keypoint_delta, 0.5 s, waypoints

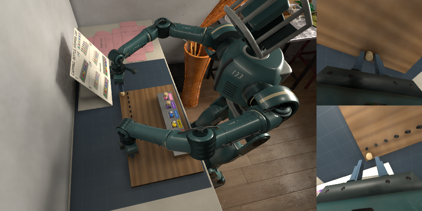R -204 835 802, 0 100 0, 5 0 -100, 35. L -123 881 427, 0 100 0, 37 0 -93, 29. Base. Camera 914, 0 78 62, 100 0 0

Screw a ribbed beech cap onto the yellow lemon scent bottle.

R500500500 L500502500489500527511500473 B500500500
